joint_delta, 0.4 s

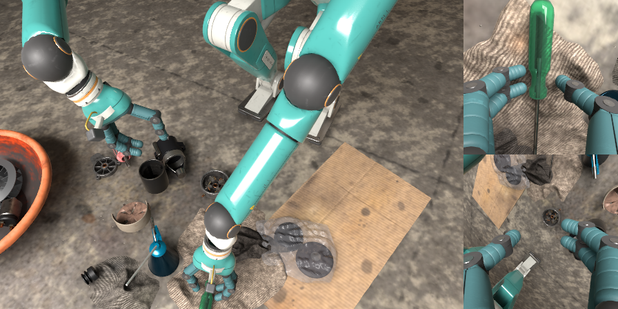R joints 87 53 -47 94 87 -82 106, 533 -85 315, -28 39 -88, 50 -72 -48, 50, tips 0 -34 145, 12 33 146, -12 33 146. L joints 85 5 12 16 -12 -33 133, 646 108 21, 31 -4 -95, 38 -91 16, 35, tips 0 27 145, 12 -26 146, -12 -25 144. Torso joints 19. Camera 828 325 846, -51 -36 -78, -54 84 -4

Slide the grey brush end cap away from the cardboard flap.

R500499500498500500499499t500501500i500500500m500500500 L515505501458501533504481t500489500i500511501m500508503
